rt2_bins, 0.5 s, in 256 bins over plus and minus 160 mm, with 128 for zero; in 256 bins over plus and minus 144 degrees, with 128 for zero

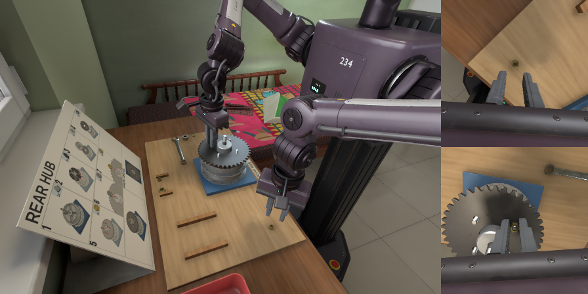R 456 -81 132, 0 -1 -100, 26 -97 1, 14. L 371 186 73, 0 0 -100, 69 -72 0, 24. Base. Camera 633 459 552, -28 -74 -61, -94 34 2

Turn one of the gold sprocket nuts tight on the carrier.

0 127 125 128 128 128 86 241 128 128 128 128 128 128 199 128 128 128
